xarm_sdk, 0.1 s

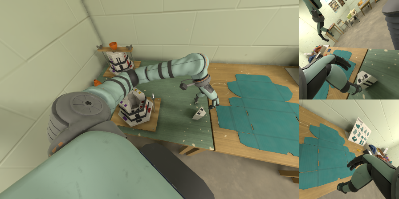R 486 -260 191, 0 0 -100, 94 -35 0, 50, tips 13 8 105, 18 71 105, 4 71 106. L 453 57 134, -1 0 -100, -9 100 0, 55, tips 12 -6 105, 17 -73 106, 4 -73 106. Base. Head 42 50. Camera 123 51 562, 36 43 -82, 66 -74 -10
right.set_servo_cartesian([486.3, -260.1, 190.8, -179.9, -0.1, 69.8])
right.set_gripper_position(531)
right.move_thumb(12.7, 7.8, 104.5)
right.move_index(18.0, 70.7, 105.4)
right.move_middle(3.6, 70.9, 105.6)
left.set_servo_cartesian([452.8, 56.9, 134.1, 179.9, -0.5, -174.8])
left.set_gripper_position(576)
left.move_thumb(12.4, -5.8, 104.6)
left.move_index(17.4, -73.0, 105.7)
left.move_middle(3.8, -73.0, 105.8)
base.move(0.0, 0.0, 0.0)
head.move(42.1, 49.8)

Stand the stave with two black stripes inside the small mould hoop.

right.set_servo_cartesian([486.1, -260.4, 190.6, -179.9, -0.2, 69.8])
right.set_gripper_position(539)
right.move_thumb(12.9, 7.6, 104.5)
right.move_index(18.0, 70.9, 105.4)
right.move_middle(3.6, 71.1, 105.6)
left.set_servo_cartesian([456.2, 41.9, 109.6, 179.9, 0.2, -181.8])
left.set_gripper_position(583)
left.move_thumb(12.6, -5.3, 103.8)
left.move_index(17.4, -73.1, 105.7)
left.move_middle(3.8, -73.2, 105.8)
base.move(0.2, 0.1, 0.0)
